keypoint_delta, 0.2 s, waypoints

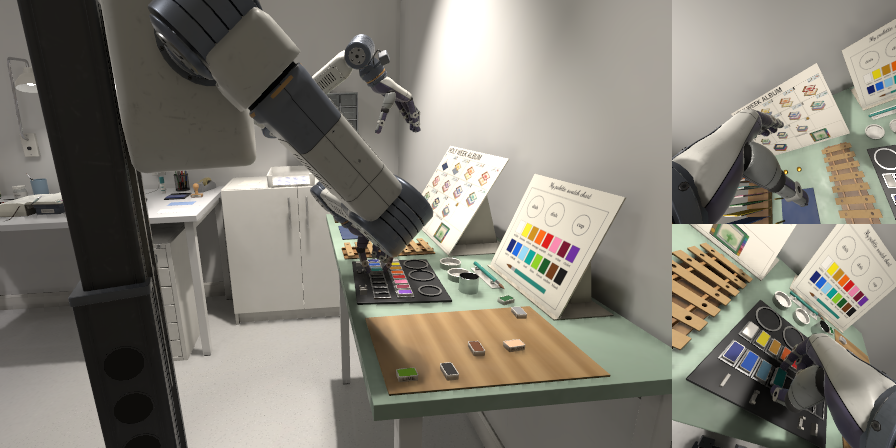R 87 368 884, 0 100 -1, 100 0 1, 14, tips 15 27 124, 15 68 125, 6 45 62, -10 42 56, -22 41 51. L 169 50 1107, 0 100 0, -94 0 -34, 96, tips 15 12 123, 21 -106 124, 4 -106 125, -13 -107 122, -28 -104 102. Base. Camera 398, -1 28 96, 100 3 0

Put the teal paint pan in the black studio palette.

R500506500514500500486500500t500506498i501494499m500499501r500499501l501499501 L501500500 B500500500
